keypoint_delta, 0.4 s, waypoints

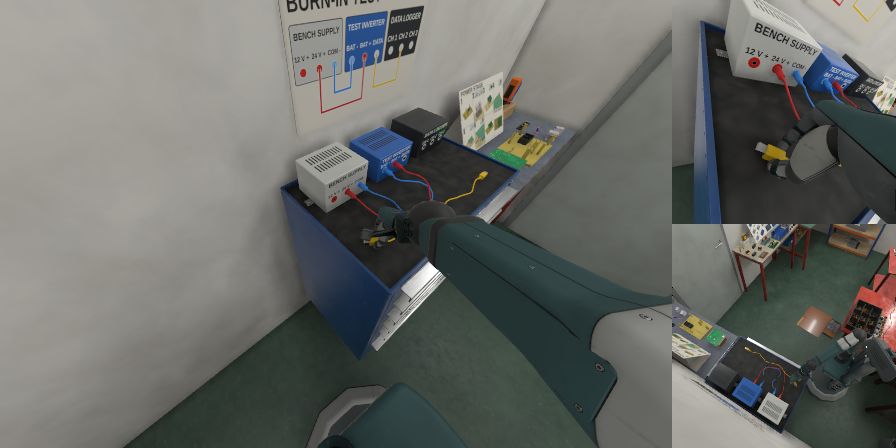R 105 466 339, -18 98 2, 9 0 100, 5, tips 15 33 124, 16 61 125, 7 44 66. Base. Head 55 50. Camera 1441, 0 77 64, 100 0 0

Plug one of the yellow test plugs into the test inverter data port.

R511512495436478543447478530t501505499i501494499m500501497 B500500500 E499500
